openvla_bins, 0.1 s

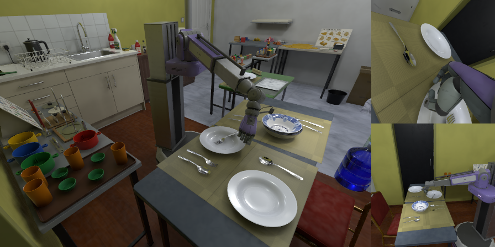R 300 94 899, -8 80 60, -32 55 -77, 5, tips 18 30 104, 18 65 105, 7 36 87, -8 31 78, -18 32 70. Base. Camera 609, -3 -85 -53

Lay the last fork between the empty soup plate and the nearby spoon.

124 123 134 126 118 118 14 128 128 128 128 128 128 128 128 128 128 128 128 128 128 128 128 128 128
